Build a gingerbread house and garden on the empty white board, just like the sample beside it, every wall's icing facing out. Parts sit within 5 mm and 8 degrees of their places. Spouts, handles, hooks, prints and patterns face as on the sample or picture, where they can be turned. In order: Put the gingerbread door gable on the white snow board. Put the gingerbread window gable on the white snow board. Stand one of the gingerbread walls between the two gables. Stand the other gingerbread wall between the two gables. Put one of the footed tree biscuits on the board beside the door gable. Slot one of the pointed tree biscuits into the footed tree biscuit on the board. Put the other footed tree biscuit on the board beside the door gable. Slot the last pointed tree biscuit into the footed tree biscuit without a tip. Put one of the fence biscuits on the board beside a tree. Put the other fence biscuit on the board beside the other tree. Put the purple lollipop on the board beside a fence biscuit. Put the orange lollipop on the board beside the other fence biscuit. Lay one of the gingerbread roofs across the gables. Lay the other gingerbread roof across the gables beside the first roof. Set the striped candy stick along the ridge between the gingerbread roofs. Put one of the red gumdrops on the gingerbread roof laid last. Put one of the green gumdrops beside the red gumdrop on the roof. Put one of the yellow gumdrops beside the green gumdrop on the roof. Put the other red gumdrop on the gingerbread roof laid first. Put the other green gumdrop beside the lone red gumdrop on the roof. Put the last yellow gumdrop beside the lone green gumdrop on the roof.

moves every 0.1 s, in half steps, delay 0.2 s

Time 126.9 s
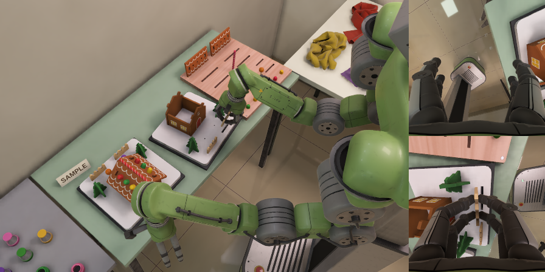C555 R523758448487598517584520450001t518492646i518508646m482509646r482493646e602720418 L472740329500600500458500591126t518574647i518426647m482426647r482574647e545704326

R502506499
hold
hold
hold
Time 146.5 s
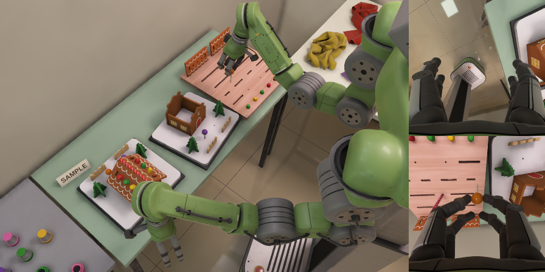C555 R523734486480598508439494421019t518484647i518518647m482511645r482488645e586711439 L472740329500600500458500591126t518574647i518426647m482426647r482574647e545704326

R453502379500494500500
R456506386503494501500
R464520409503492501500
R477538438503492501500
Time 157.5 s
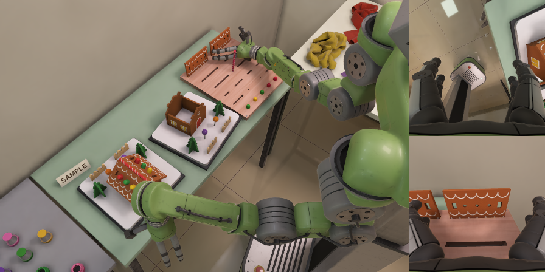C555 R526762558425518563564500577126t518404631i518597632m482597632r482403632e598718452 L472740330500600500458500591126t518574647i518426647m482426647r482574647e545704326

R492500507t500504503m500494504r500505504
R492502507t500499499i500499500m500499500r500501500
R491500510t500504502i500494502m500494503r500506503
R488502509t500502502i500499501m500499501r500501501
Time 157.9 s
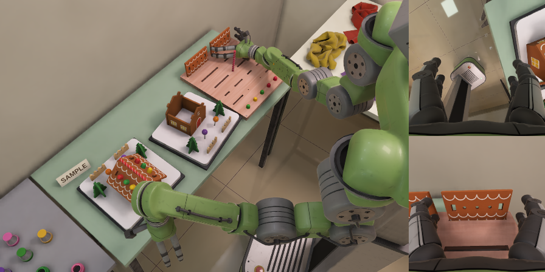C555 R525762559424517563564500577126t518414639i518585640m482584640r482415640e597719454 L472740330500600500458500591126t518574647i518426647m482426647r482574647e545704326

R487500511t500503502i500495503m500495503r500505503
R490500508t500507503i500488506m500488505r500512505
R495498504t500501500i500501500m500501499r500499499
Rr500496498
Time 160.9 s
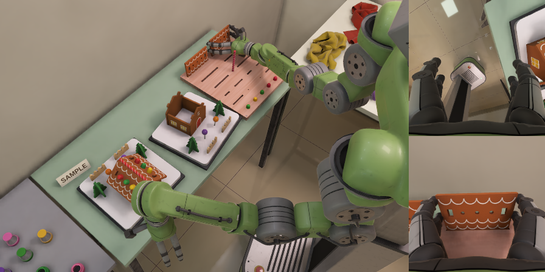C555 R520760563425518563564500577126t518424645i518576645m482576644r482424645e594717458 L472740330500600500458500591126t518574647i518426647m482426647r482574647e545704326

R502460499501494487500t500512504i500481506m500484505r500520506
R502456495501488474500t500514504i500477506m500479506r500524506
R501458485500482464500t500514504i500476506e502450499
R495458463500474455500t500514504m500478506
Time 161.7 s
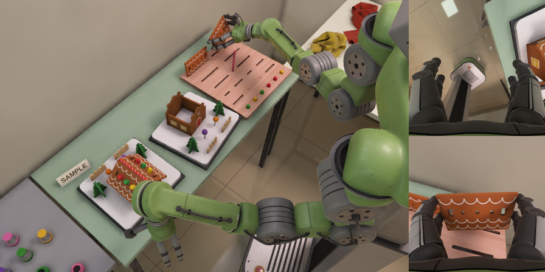C555 R518746554425546547541478588126t518425645i518576645m482576644r482425645e595702456 L472740330500600500458500591126t518574647i518426647m482426647r482574647e545704326

R461486378496450459500t500506502i500488504m500491503r500512504e480476482
R459488377492448462500t500505502i500490504m500493503r500510504e476482487
R459488377492446467500t500507502i500489504m500492503r500512504e470488494
R458486375492442471500m500491503e466482500
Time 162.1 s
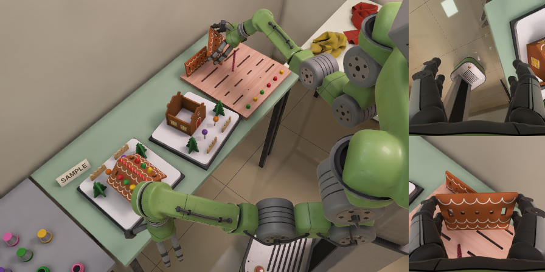C555 R512744530432570523505472596126t518424645i518576644m482576644r482424645e593699449 L472740330500600500458500591126t518574647i518426647m482426647r482574647e545704326

R460488374488440474500t500512504i500480506m500483506r500520506e462484506
R459486377486438480500t500514504i500476506m500479506r500523506e457484510
R459490377484438485500r500524506e453480511
R458488375481438490500t500514504m500479506e449482512
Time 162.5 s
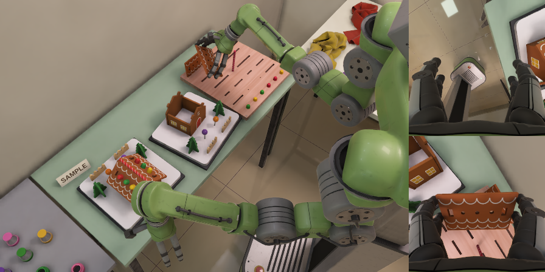C555 R504742505444583495463481591126t518425645i518577644m482577644r482425645e588696447 L472740330500600500458500591126t518574647i518426647m482426647r482574647e545704326

R459490377478438493500t500512504i500480506m500483505r500520506e447486511
R463494388478444498500t500510503i500483505m500486504r500517505
R466496402481452501500t500508503i500486505m500488504r500514505
R476502424484466504500i500487504m500490503r500513504
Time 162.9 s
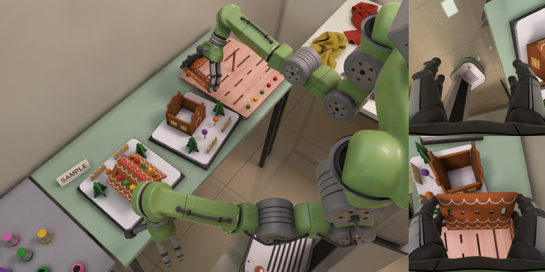C555 R496740480460584464428495569126t518425645i518576645m482576645r482425645e578693449 L472740330500600500458500591126t518574647i518426647m482426647r482574647e545704326

R484506446489478504500t500507502i500488504m500491503r500512503
R492508471492488503500t500509503i500485505m500488504r500516505
R497506486t500514504i500477507m500480506r500522506
Ri500476507m500479506r500523506
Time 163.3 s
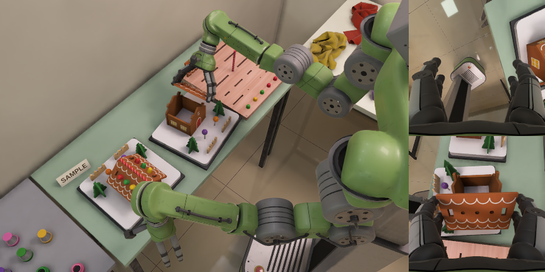C555 R491741466468580449415499553126t518424645i518577644m482577644r482425645e572691449 L472740329500600500458500591126t518574647i518426647m482426647r482574647e545704326

R501500497t500514504
hold
Rt500512503i500481505m500484505r500519505
Rt500509503i500485505m500488504r500515505
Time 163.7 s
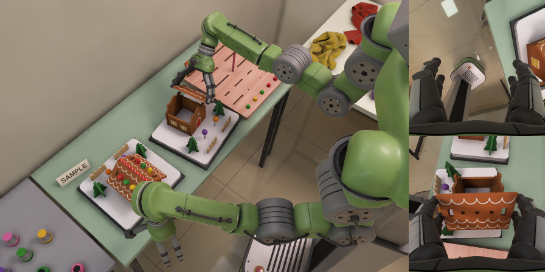C555 R491742465468579448415500552126t518425645i518576645m482576644r482425645e571691449 L472740330500600500458500591126t518574647i518426647m482426647r482574647e545704326

R501494502499502503500t500507502i500487504m500490503r500512504
R499494503497502503500t500506502i500489504m500492503r500510503e498504505
R497500499t500512504i500481506m500484505r500519505e495514504 Le498498501
R497508492t500514504i500477506m500480506r500523506e496518500 Le498496501
R499508492t500515504i500476506m500479506
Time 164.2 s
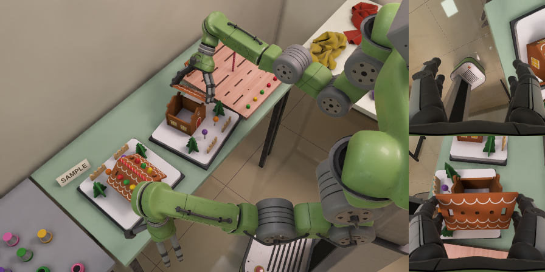C555 R490742465467578447415499553126t518424645i518577644m482577644r482424645e571691449 L472740329500600500458500591126t518574647i518426647m482426647r482574647e545704326

R500506494t500514504
Rt500512504i501479506m501482506r501520506
Rt500509503i501484505m501487504r501515505
Rt500507502i501487504m501490503r501512504
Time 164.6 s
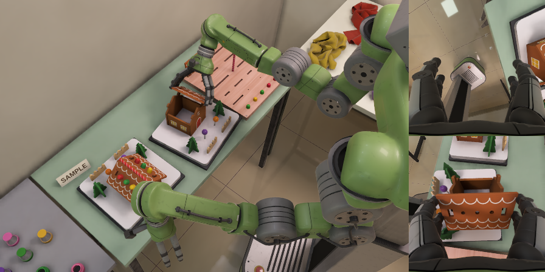C555 R490743464467578447415500553126t518425645i518576644m482576644r482425645e571694449 L472740329500600500458500591126t518574647i518426647m482426647r482574647e545704326

Rt500506502i501490504m501492503r501510503
Rt500506502m501493503r501509503
Rt500505502i501491503m501494502r501508503
Rt500510504i501483506m501486505r501515505
Rt500515505i501476507m501479506r501522506
Rr501523506
Ri501476506m501479506r501523506
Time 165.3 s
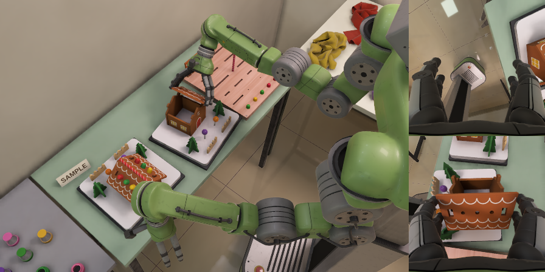C555 R490743464467578447415499553126t518424645i518577644m482577644r482424645e571694449 L472740330500600500458500591126t518574647i518426647m482426647r482574647e545704326

Ri501476506m501479506r501523506
Ri501476506m501479506
Rt500514504i501478506m501481506r501521506
R503500497499500498500t500512503i501481505m501484505r501519505
R500502496t500511503i501483505m501485505r501517505
R500504494t500510503i501484505m501487504r501515505
R500506494t500508503i501485505m501488504r501513504
R499508492t500507503i501487505m501490504r501512504
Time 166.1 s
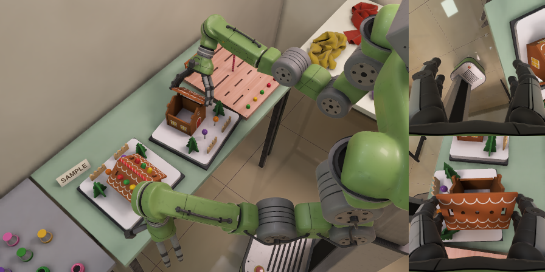C555 R489744464467578447415500553126t518425645i518576644m482576644r482425645e571694449 L472740330500600500458500591126t518574647i518426647m482426647r482574647e545704326

R497510491t500507502i501488504m501491503r501511503
R497510491t500509503i501485505m501488504r501514504
R497508492t500514504i501477506m501480506r501521506
Rt500515504i501476506m501479506r501523506
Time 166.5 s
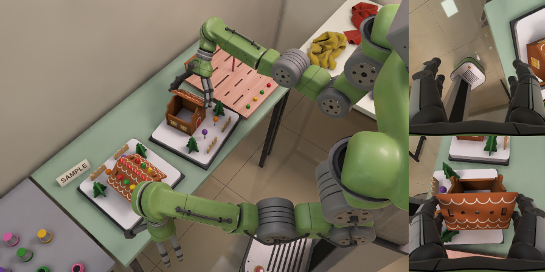C555 R489745462467578447415500553126t518424645i518577644m482577644r482425645e570695448 L472740330500600500458500591126t518574647i518426647m482426647r482574647e545704326

Ri501476506m501479506r501523506
Rt500513504i501479506m501482505r501521506
Rt500511503i501482505m501485504r501517505
Rt500505502i500491503m500493503r500508503
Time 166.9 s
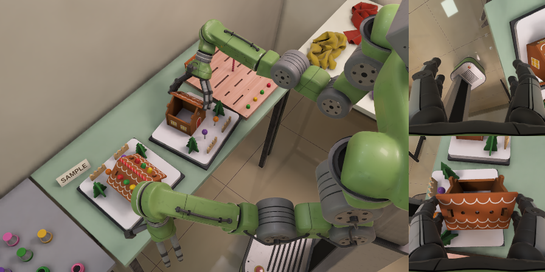C555 R488747461467578447415500553126t518425645i518576645m482576645r482425645e570696448 L472740329500600500458500591126t518574647i518426647m482426647r482574647e545704326

Rt500501500i500499500m500500501r500501500
Rt500499500i500501500m500501500r500499500
Rt500499500i500501500m500501500r500498500
Rt500498500i500501501m500501500r500498500
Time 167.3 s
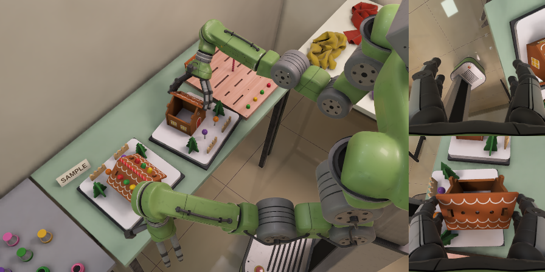C555 R488747461467578447415500553126t518424645i518578644m482578644r482424645e570696448 L472740329500600500458500591126t518574647i518426647m482426647r482574647e545704326

Rt500498499i500501500m500502499r500498499
Rt500493496i500505497m500506497r500494497
Rt500494496r500494496
Rt500496497i500504497m500503497r500496497
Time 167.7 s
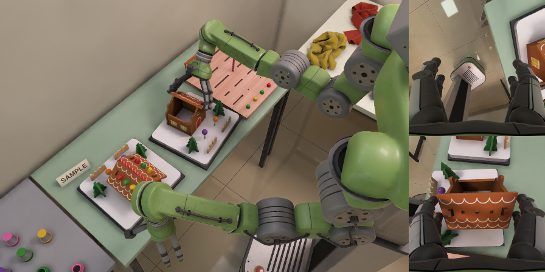C555 R488747461467578447415500553126t518421644i518580644m482580644r482421644e570696448 L472740329500600500458500591126t518574647i518426647m482426647r482574647e545704326

Ri500501499m500500499
hold
Rt500500501
R504496500
R506492504
R508486516500502500500t500501500
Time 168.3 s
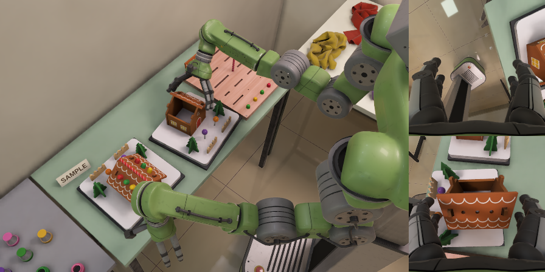C555 R488747461467578447415500553126t518416641i518583641m482583641r482417641e570696448 L472740329500600500458500591126t518574647i518426647m482426647r482574647e545704326

R512482532502506499500
R514482550508516499500
R513488565512528498500
R513494576516540498500
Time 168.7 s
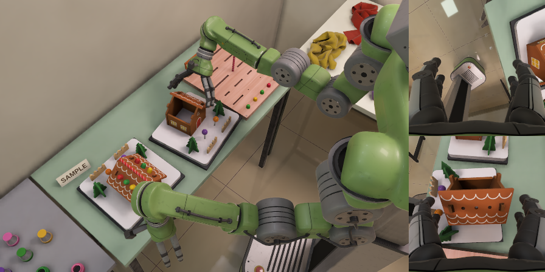C555 R489745465467578448416500554126t518417641i518583641m482583641r482417641e571694449 L472740329500600500458500591126t518574647i518426647m482426647r482574647e545704326

R511500581519552499500
R509504582518558504500
R509506582518560508500
R509506582518560515500
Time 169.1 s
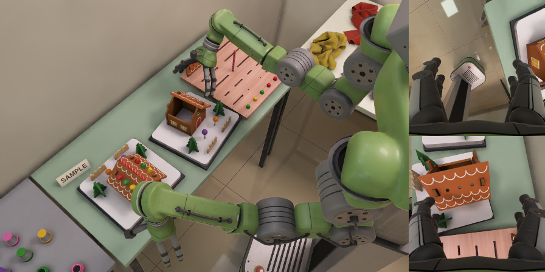C555 R491744480456583466433495574126t518417641i518583641m482583641r482417641e576696449 L472740330500600500458500591126t518574647i518426647m482426647r482574647e545704326

R507506583515562518500
R507506583513560523500
R507506583510558528500
R507508583510556533500
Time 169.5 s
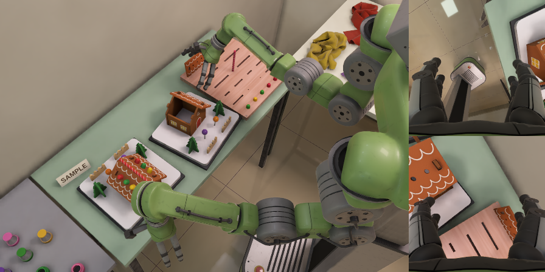C555 R492745498441581497470482594126t518417641i518583641m482583641r482417641e583703445 L472740329500600500458500591126t518574647i518426647m482426647r482574647e545704326

R507508583508554538500
R508510580507550542500
R509512578504548545500
R516522560503544550500
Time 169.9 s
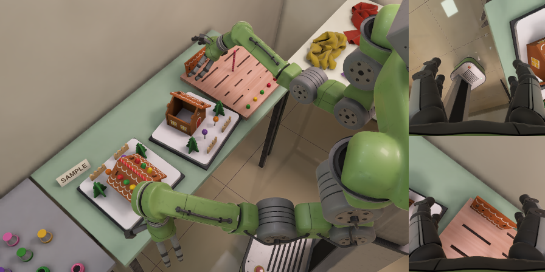C555 R493746516430567527513475596126t518417641i518583641m482583641r482417641e588710442 L472740330500600500458500591126t518574647i518426647m482426647r482574647e545704326

R523536534502540552500
R530552502502534551500
R534558477503526548500
R531558469503520537500
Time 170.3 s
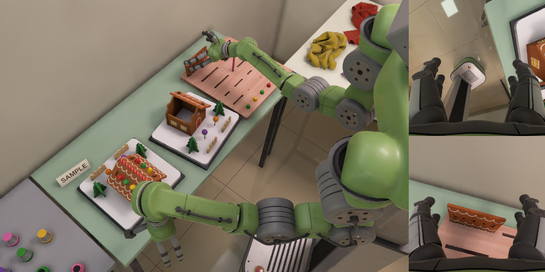C555 R495750530424542550548484586126t518417641i518583641m482583641r482417641e592718439 L472740330500600500458500591126t518574647i518426647m482426647r482574647e545704326

R521548475501514527500
R507528489502508516500
R497514499
hold
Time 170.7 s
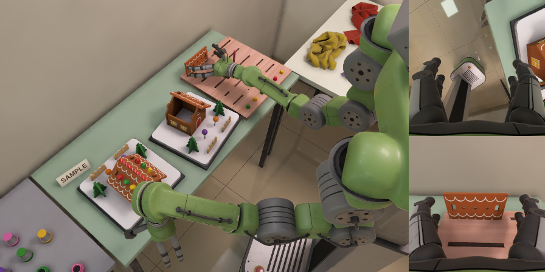C555 R501760526424521562563498578126t518417641i518583641m482583641r482417641e598731431 L472740329500600500458500591126t518574647i518426647m482426647r482574647e545704326

R498500501
hold
hold
hold
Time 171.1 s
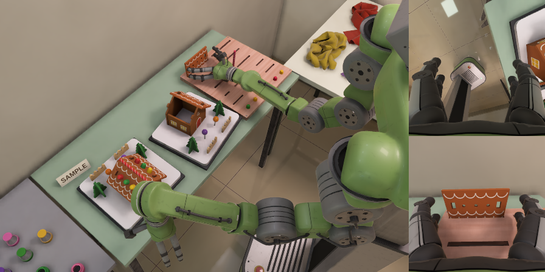C555 R500762526424518563564500577126t518417641i518583641m482583641r482417641e598734431 L472740330500600500458500591126t518574647i518426647m482426647r482574647e545704326

R486502509501500502500
R473506519
R472504521
R482504515
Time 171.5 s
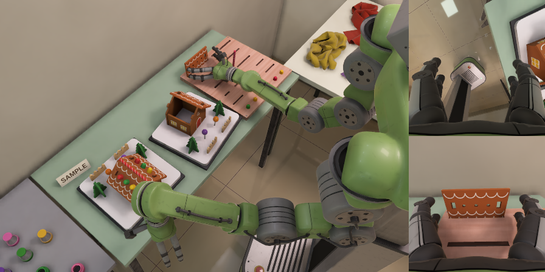C555 R499762527424518563564500577126t518417641i518583641m482583641r482417641e597734432 L472740329500600500458500591126t518574647i518426647m482426647r482574647e545704326

hold
hold
hold
hold
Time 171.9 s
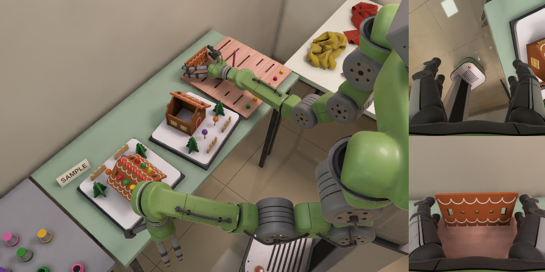C555 R494763530424517563564500577126t518417641i518583641m482583641r482417641e593734435 L472740330500600500458500591126t518574647i518426647m482426647r482574647e545704326

R498500501t500502501i500497501m500498501r500501501
R497500503t500508505i500492505m500493505r500507505
Rt500511506i500489506m500489506r500511506
Rt500510504i500490505m500489505r500511505
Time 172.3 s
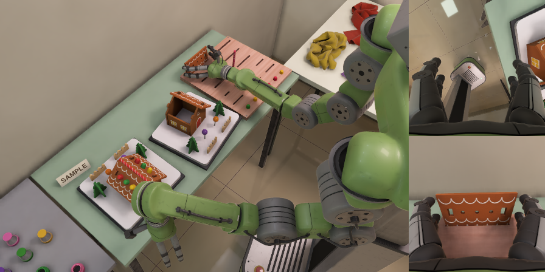C555 R494763530424518563564500577126t518417641i518583641m482583641r482417641e593734436 L472740329500600500458500591126t518574647i518426647m482426647r482574647e545704326

R502498499501500502500t500501499i500496501m500496501r500505501
Rt500506502i500486504m500487504r500513504
Rt500513504i500476506m500476506r500523506
Rt500515505r500524507
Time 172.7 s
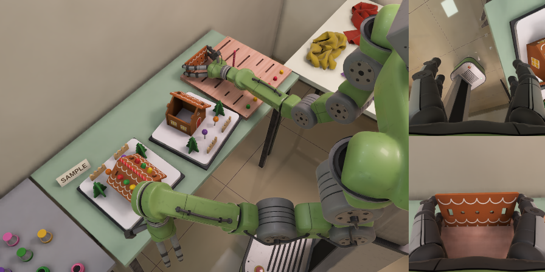C555 R494763530424517563564500577126t518423645i518578644m482578644r482423645e593735436 L472740329500600500458500591126t518574647i518426647m482426647r482574647e545704326

hold
Rm500479506r500524507
hold
R500494500
R500490500t500512504i500481506m500481506r500521506
R500482500t500510503i500484505m500484505r500517505
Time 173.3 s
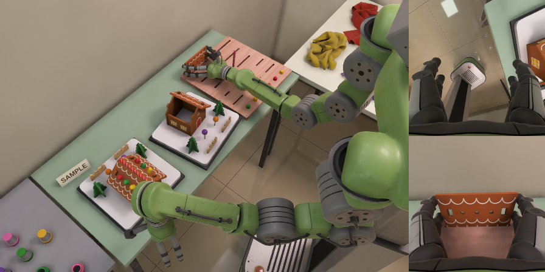C555 R494763530424517563564500577126t518424645i518575645m482575645r482424645e593735436 L472740329500600500458500591126t518574647i518426647m482426647r482574647e545704326

R498476501t500508503i500487505m500487505r500515505
R499470503t500507502i500488504m500488504r500513504
R501466502502500499500i500488504m500488504r500512504
R507464502506498493500t500509503i500485505m500485505r500515505
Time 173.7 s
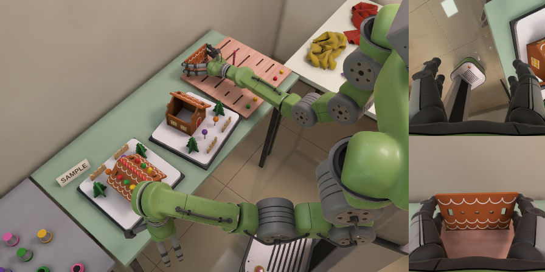C555 R494760531424517563564500577126t518424645i518576645m482576645r482424645e593733436 L472740330500600500458500591126t518574647i518426647m482426647r482574647e545704326

R513462500512498485500t500514504i500479506m500479506r500522506
R518460496519496472500i500478506m500478506r500523506
R521460488530494459500e510454488
R514464476538490448500t500511503i500482505m500482505r500519505
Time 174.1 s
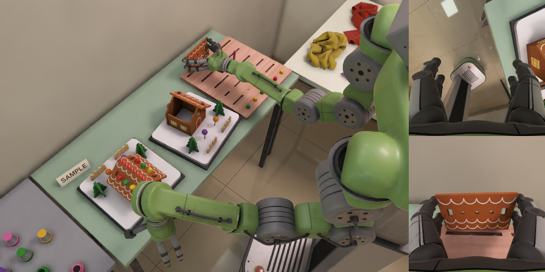C555 R495753531425519563563491577126t518424645i518576645m482576645r482424645e593728436 L472740330500600500458500591126t518574647i518426647m482426647r482574647e545704326

R507466466542488440500t500509503i500485505m500485505r500516505
R497472456544486435500t500507503i500488504m500488504r500513504
R492472454544484435500t500506502i500490503m500490503r500511504
R488476451542480434500i500491503m500491503r500510504
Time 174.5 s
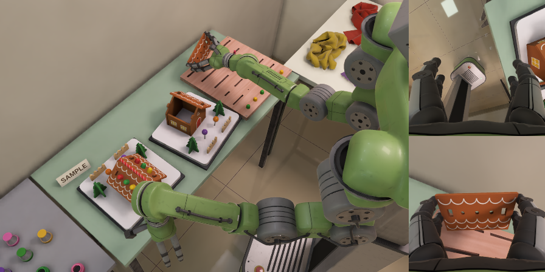C555 R497747526430530564545450574126t518424645i518576645m482576645r482424645e596718432 L472740330500600500458500591126t518574647i518426647m482426647r482574647e545703326

R488476451540478434500m500492503
R488476451539476432500t500509503i500488504m500489504r500514505
R488476451537474433500t500514505i500480506m500480506r500523506
R488476451535472434500t500515505i500478506m500478506r500523506
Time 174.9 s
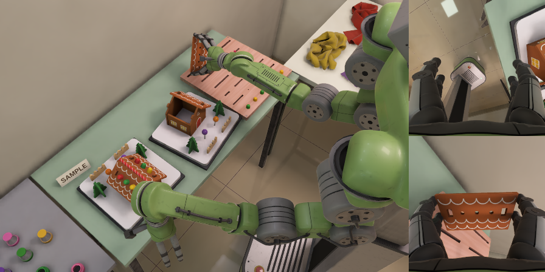C555 R495743516438542566504418557126t518423644i518576644m482576645r482423645e596713428 L472740330500600500458500591126t518574647i518426647m482426647r482574647e545703326

R486478450533470434500r500523506e482486496
R486478450531468433500t500513504i500480506m500480506r500520506e476490498
R486476452529468434500t500510503i500483505m500483505r500517505e471490498
R488476451529466434500t500509503i500486505m500486505r500514505e470490498
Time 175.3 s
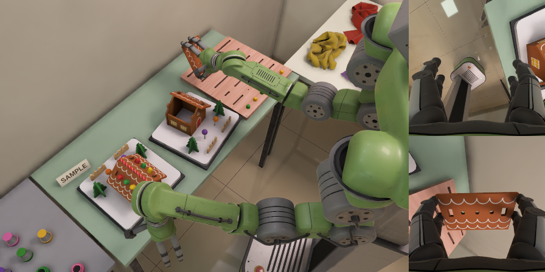C555 R492738506447553566454416530126t518425645i518576644m482576645r482425645e594710426 L472740329500600500458500591126t518574647i518426647m482426647r482574647e545704326

R488478451527464435500t500508502i500487504m500487504r500513504e467486497
R488476451523462434500t500507503i500489504m500489504r500512504e463480499
R488476451521460435500i500489504r500511504
R488478451520460433500t500513504i500481505m500482505r500519505e457480499
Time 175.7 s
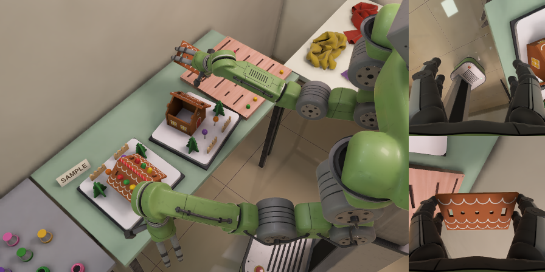C555 R490734496458562566417445499126t518424645i518576644m482576645r482424645e588708426 L472740329500600500458500591126t518574647i518426647m482426647r482574647e545704326

R488478451518458434500t500515504i500478506m500479506r500522506e454480496
R486476452514456435500m500478506r500523506e452476496
R487478454513456436500t500512504i500481506m500481506r500519506e451470495
R488478451512454434500t500510503i500484505m500485505r500516505e449466493
